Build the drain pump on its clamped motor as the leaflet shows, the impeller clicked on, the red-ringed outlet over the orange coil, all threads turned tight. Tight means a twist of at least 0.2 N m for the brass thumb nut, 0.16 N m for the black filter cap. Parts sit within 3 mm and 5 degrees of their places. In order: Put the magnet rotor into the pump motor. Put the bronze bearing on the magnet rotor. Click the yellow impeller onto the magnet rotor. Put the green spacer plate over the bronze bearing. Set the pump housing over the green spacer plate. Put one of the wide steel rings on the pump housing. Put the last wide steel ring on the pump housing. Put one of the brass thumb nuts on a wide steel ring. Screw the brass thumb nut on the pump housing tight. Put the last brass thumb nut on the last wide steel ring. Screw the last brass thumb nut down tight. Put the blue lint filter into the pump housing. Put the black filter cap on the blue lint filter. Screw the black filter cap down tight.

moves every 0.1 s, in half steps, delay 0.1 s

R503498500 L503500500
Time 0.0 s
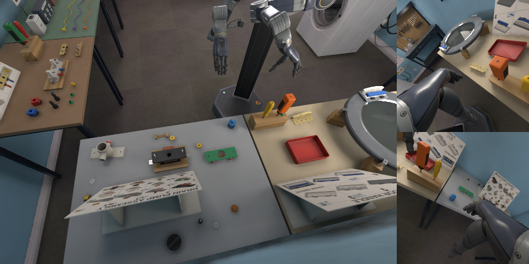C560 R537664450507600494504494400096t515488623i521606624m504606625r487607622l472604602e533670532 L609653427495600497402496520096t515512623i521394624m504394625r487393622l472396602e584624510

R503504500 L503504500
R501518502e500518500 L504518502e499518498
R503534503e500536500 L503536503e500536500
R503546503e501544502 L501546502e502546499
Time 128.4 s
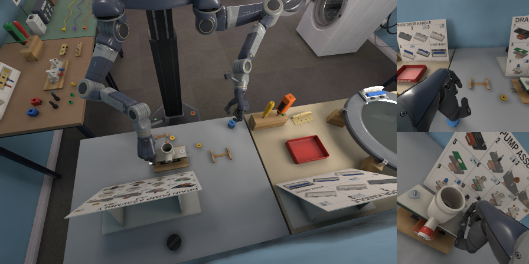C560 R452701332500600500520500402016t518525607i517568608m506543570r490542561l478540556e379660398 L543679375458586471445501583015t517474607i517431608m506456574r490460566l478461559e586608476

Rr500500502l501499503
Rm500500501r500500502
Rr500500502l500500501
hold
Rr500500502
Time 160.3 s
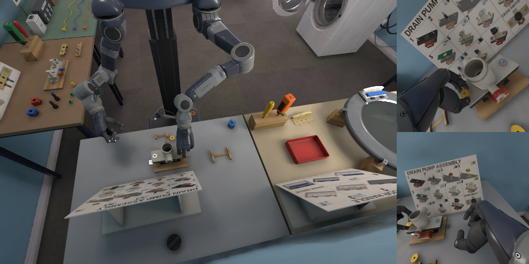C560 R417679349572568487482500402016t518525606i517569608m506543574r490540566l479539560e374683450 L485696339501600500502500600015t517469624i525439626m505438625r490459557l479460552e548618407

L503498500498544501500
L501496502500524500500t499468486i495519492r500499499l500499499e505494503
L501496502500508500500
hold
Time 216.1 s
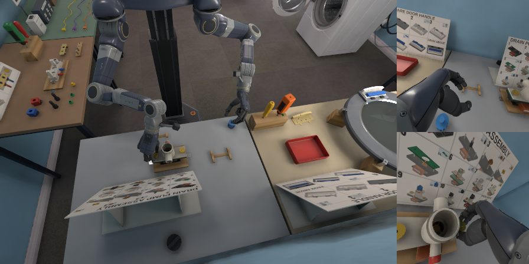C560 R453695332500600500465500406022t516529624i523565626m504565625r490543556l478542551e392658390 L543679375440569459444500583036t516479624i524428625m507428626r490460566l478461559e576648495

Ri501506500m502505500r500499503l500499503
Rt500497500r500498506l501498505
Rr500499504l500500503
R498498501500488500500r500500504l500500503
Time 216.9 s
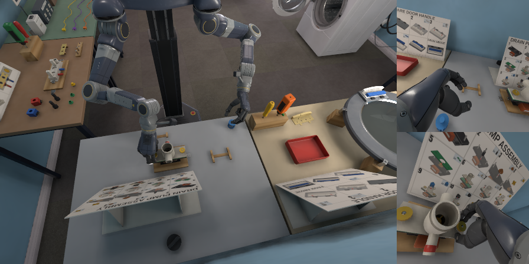C560 R454696332500600501498501400035t515522624i524572626m506572626r490541564l478540558e384658393 L543679374440568459444500583036t516479624i524428625m507428626r490460566l478461559e576648495

R497498503499404498500
R498498501499416498500r500499501
R497496500499450498500l500499501
R497496500
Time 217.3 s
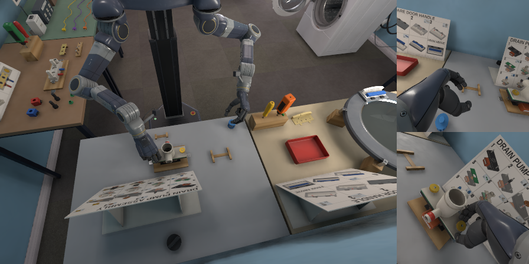C560 R453696333499600500562501422035t515522624i524572626m506572626r490541566l479540559e373655396 L543679374440569459444500583036t516479624i524428625m507428626r490460566l478461559e576648495

R498498501500498497500
Rt500505500i500494500m500495500
Rt500512500i500487500m500488500
Ri500487500m500488500
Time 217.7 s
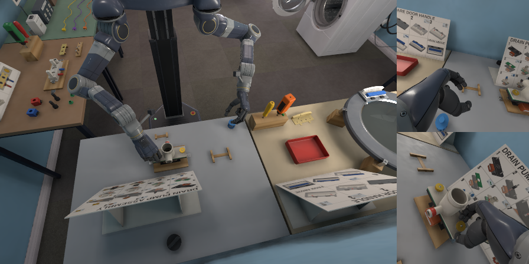C560 R453695332500600500568500427033t515523624i524571626m506571626r490540566l478539560e372654397 L543679374440569459444500583036t516479624i524428625m507428626r490460566l478461559e576648495

Rt500510500i500493499m500494499
Rt501506498i499494498m500497498l501500499
Rt502519493i498489496m500491495r500500497l501501498
Rt504530487i497483494m500485493l501500497
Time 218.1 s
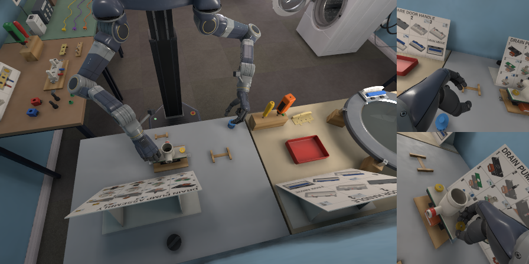C560 R453695332500600500568500426018t515530624i524563626m506563625r490540566l479539559e372654397 L543679374440569459444500583036t516479624i524428625m507428626r490460566l478461559e576648495

Rt504532486i497482493m499484493r500500497l501500497
R500498503500504500500t504532486i496480493m499483493r500500497l501500497
R500498503500520500500r500500497
R500498503500538500500m500483492r500500497l500500498
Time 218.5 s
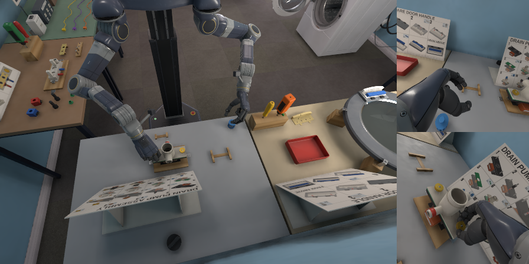C560 R453696332500600500565500424016t514531624i525561626m506562625r490540562l479539556e372655397 L543679374440569459444500583036t516479624i524428625m507428626r490460566l478461559e576648495

R498500501500552500500t506532486r500500497l500500498e518506493
R498500501500562500500
R500498503501568502500r500501497l500501498
R498498501501572502500
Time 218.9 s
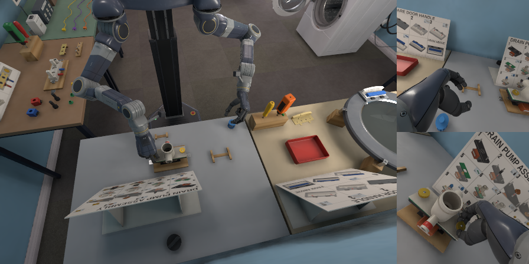C560 R453696332500600500530500405016t514531624i525561626m507562626r490540559l479539553e375657396 L543679375440569459444500583036t516479624i524428625m507428626r490460566l478461559e576648495

R498500501500570500500e554504477
R498498501498566501500t508532485i496482492r500501499l500501499
R498498501500556500500
R500498503500544500500t511533486r500501499l500501499
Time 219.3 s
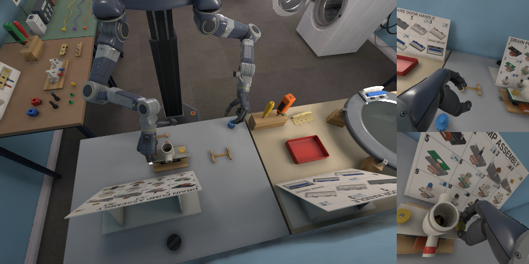C560 R453696332500600500480500402016t510531624i524560626m507563626r490541557l478541552e386658392 L543679374440569459444500583036t516479624i524428625m507428626r490460566l478461559e576648495

R498498504501526502500
Rt514533485i497483493r499501499
hold
hold
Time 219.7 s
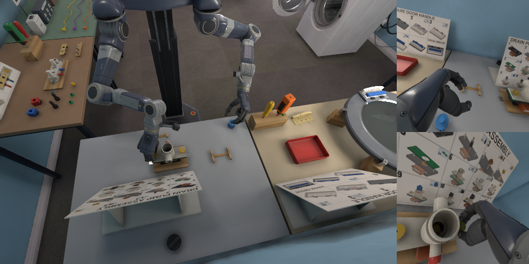C560 R453696332500600500465500406016t510531624i525560625m507563626r490542556l478542551e392659390 L543679374440569459444500583036t516479624i524428625m507428626r490460566l478461559e576648495

Rt511524491i497488495m498487494r500501500
Rt503507499i499496499m499496499r501500500
Rt499499500i499501500m500501500
Rt500497500i499502500m501502500r500499500
Rt500497500i499503500m501503500
Rt501496500i500504500m500503500
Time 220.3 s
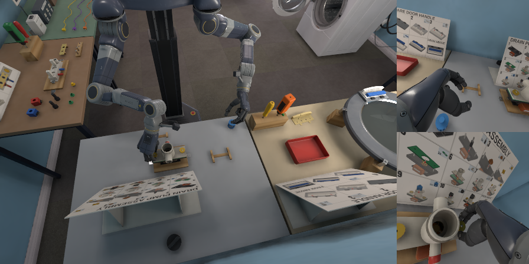C560 R453695332500600500465500406021t509529624i525563626m507566626r490542556l478542551e392659390 L543679374440569459444500583036t516479624i524428625m507428626r490460566l478461559e576648495

Rt503492500i500510499m500509499r500498503l500499501
Rt504494500i499509499m499506499r500499506l501498505
Rt504496501i499505500m499503500r500499505l500499504
Rl500499503
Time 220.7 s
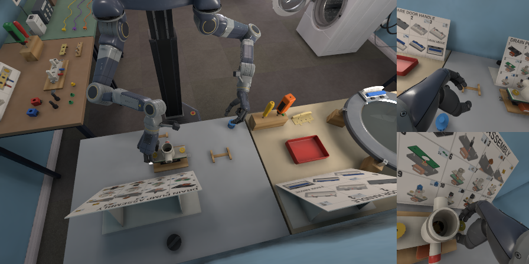C560 R453696332500600501465501406037t513522624i524573625m507573625r490540561l478540555e392659390 L543679374440569459444500583036t516479624i524428625m507428626r490460566l478461559e576648495

R498498501499490498500m500499500r500500502l501498503
R498500501499454498500i500499500r500500502l501499503e458496511
R496500501500420500500t501501500r500500502
R494498502500406500500r500500502
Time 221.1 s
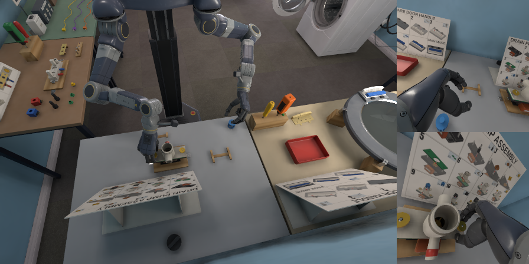C560 R453696332500600501496501400036t514521625i524572626m507572625r490540564l479539558e384658393 L543679374440568459444500583036t516479624i524428625m507428626r490460566l478461559e576648495

R495498504502404499500r500500502l500500501e434486523
R497498503500406500500r500500502l500500501
R497498500499414498500l500500501
R498498501499444498500
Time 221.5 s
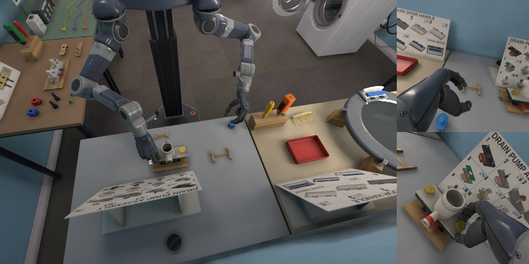C560 R453696333499600501554501416035t515522625i524572626m507572625r490540566l479539559e374655396 L543679374440569459444500583036t516479624i524428625m507428626r490460566l478461559e576648495

hold
R498498501500496497500
Rt500504500i500496500m500496500
Rt500513500i500488500m500488500
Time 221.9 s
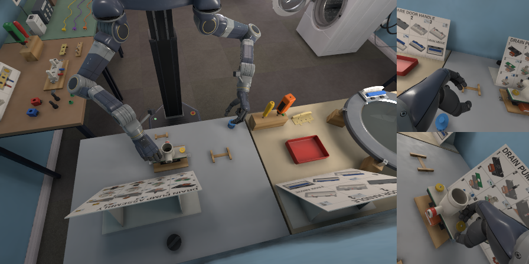C560 R453695332500600500568500427035t515522625i524572626m507572625r490540566l479539559e372654397 L543679374440569459444500583036t516479624i524428625m507428626r490460566l478461559e576648495

Rt500513500i500487500m500488500
Rt500506499i500495499m500496499
Rt501512496i499496498m499496497r500500499l500501499
Rt503523491i498491496m499491495r500500497l501500497
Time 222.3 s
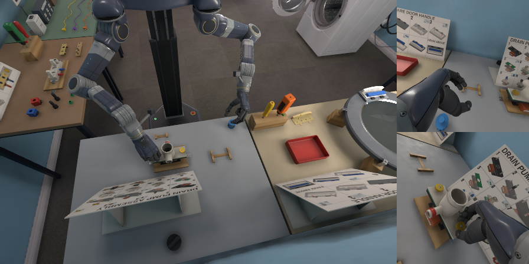C560 R453695332500600500568500427020t515529625i524564626m507564626r490540566l479539559e372654397 L543679374440569459444500583036t516479624i524428625m507428626r490460566l478461559e576648495

R498498501500502500500t504531487i497486495m499486494
R498498501500516500500m499486494r500500497l501501497e502496496
R500498500498534501500t505532486i497483494m499484493r500500497l501500497
R500498500498550501500r500500497l500500498
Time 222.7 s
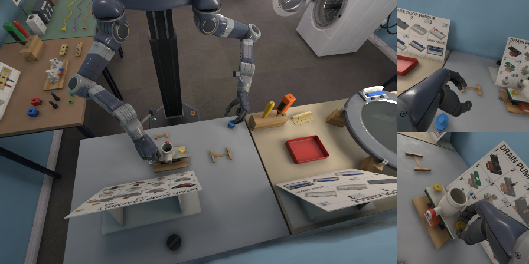C560 R453696333500600501561501421017t513532624i523563625m506563625r490540562l479540556e372654397 L543679374440569459444500583036t516479624i524428625m507428626r490460566l478461559e576648495

R500498500500562500500r500500497l500500498
R500498500500570500500t509532486r500500497l500500498
R497498500500572500500e546508481
R497498500500570500500t514532486i498486495m500483493r500501498l500501498
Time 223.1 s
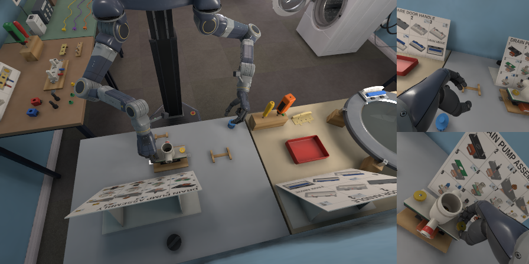C560 R453696333500600501519501402016t507532624i524561625m506564625r491540559l479539553e378657395 L543679374440569459444500583036t516479624i524428625m507428626r490460566l478461559e576648495

R497498500500568500500
R497498500500560500500t516533485m499483492
R494498502500548503500i497489496m498481491r499501499l500501499e542492482
R494498502501530502500
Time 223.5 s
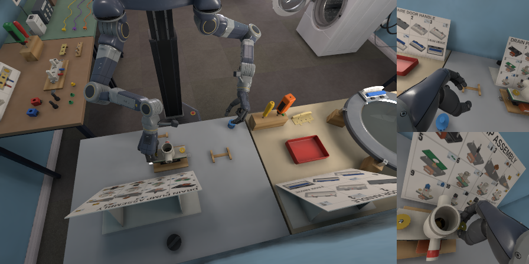C560 R454696332501600500474500403015t511532624i524558624m507566626r491541557l479541551e389659391 L543679375440568459444500583036t516479624i524428625m507428626r490460566l478461559e576648495

R493498501500512500500t512531486m499479490r499501499
R493498501
hold
R498498501500500500500t513531486i497488495r500502499
hold
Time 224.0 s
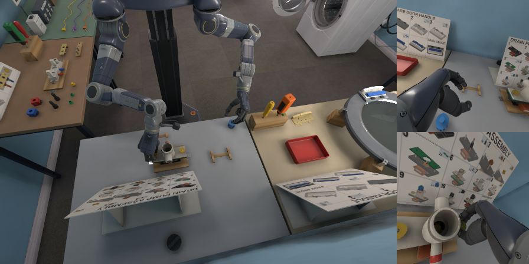C560 R454696332500600500466500406015t512533624i525559625m508566626r490542556l478541551e392658390 L543679374440568459444500583036t516479624i524428625m507428626r490460566l478461559e576648495

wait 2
Rt512528488i497489495m498481491
Rt506513496i498495498m499491497
Rt500499500i500501500m500501500
Rt500498500i500502500m501502500
Rt501498500i500503500m501503500
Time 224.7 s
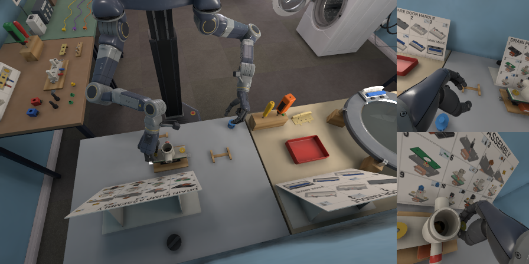C560 R454695332500600500466500406018t511531624i525560625m507567626r490543556l478541551e392658390 L543679374440569459444500583036t516479624i524428625m507428626r490460566l478461559e576648495

R497500503t501497500i500504500m500503500
Rt502491500i500510500m499508499r500499502l500499502
Rt503492500i500511500m499505499r500498506l500498505
Ri499507500m499501499r500499504
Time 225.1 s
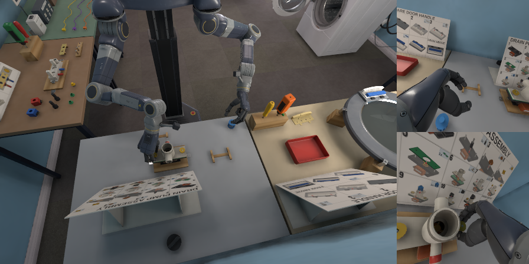C560 R454696332500600500466500406031t512525624i525568625m507573626r490542557l478541552e392658390 L543679374440569459444500583036t516479624i524428625m507428626r490460566l478461559e576648495

Rt502499500r500497504
Rr500498504l501499503
R497498503500472500500i499499500
R496498501501432502500l501499502
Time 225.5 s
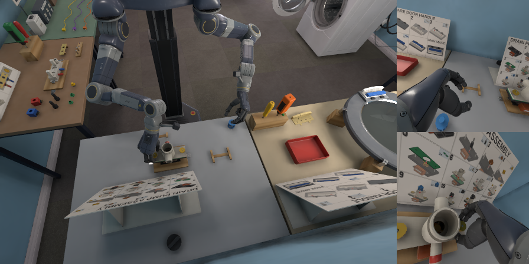C560 R454696332500600500466500406036t515522624i524573625m507573625r490540562l478539556e392658390 L543679374440569459444500583036t516479624i524428625m507428626r490460566l478461559e576648495

R494500502502408499500r500500502l500500502e423494526
R494500502502402499500
R496498501499406498500r500501501
R498496501499410498500r500501501e456474509
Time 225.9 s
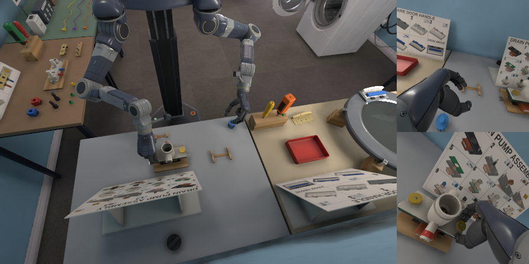C560 R453696333499600501525502403035t515522624i524572625m507572625r490539565l478538559e378657395 L543679375440569459444500583036t516479624i524428625m507428626r490460566l478461559e576648495

R498496501499430498500
R497496500499466498500
R498498501500492497500l501501500
hold
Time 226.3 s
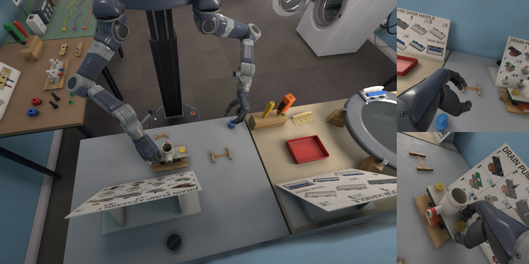C560 R453696332499600500568501426035t515522624i524572625m507572625r490540566l478538559e371653396 L543679374440569459444500583036t516479624i524428625m507428626r490460566l478461559e576648495

Rt500507500i500494500m500492500
Rt500511500i500490500m500489500
Rt500511500i500490500m500489500
Rt500509500i500490500m500496500
